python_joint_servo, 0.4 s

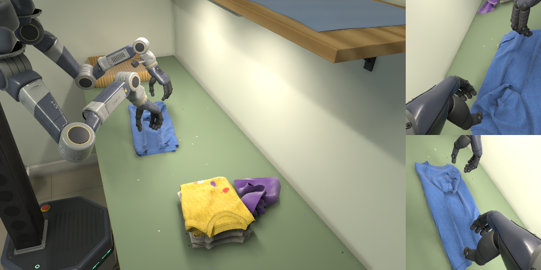R joints 45 58 -84 101 50 -76 21, 472 -116 865, -17 -9 -98, 84 50 -19, 42, tips 15 18 124, 21 75 125, 4 75 125, -12 76 122, -27 77 110. L joints 11 40 -22 78 26 -90 -21, 566 134 866, -14 10 -98, -80 58 18, 40, tips 15 -19 124, 21 -74 125, 4 -74 126, -13 -75 122, -28 -76 109. Torso joints 567. Base. Camera 370 -1225 1563, 24 79 -56, 96 -28 1
right.servo_j([0.790, 1.011, -1.470, 1.755, 0.880, -1.326, 0.361])
right.gripper.move(0.042)
right.move_thumb(0.015, 0.018, 0.124)
right.move_index(0.021, 0.075, 0.125)
right.move_middle(0.004, 0.075, 0.125)
right.move_ring(-0.012, 0.076, 0.122)
right.move_little(-0.027, 0.077, 0.110)
left.servo_j([0.199, 0.702, -0.382, 1.359, 0.451, -1.573, -0.368])
left.gripper.move(0.040)
left.move_thumb(0.015, -0.019, 0.124)
left.move_index(0.021, -0.074, 0.125)
left.move_middle(0.004, -0.074, 0.126)
left.move_ring(-0.013, -0.075, 0.122)
left.move_little(-0.028, -0.076, 0.109)
torso.move(0.567)
base.move(0.000, 0.000, 0.000)

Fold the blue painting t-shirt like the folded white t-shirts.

right.servo_j([0.631, 1.037, -1.422, 1.752, 0.932, -1.271, 0.257])
right.move_middle(0.004, 0.076, 0.125)
right.move_ring(-0.012, 0.076, 0.121)
right.move_little(-0.027, 0.077, 0.109)
left.servo_j([0.275, 0.736, -0.354, 1.317, 0.604, -1.591, -0.647])
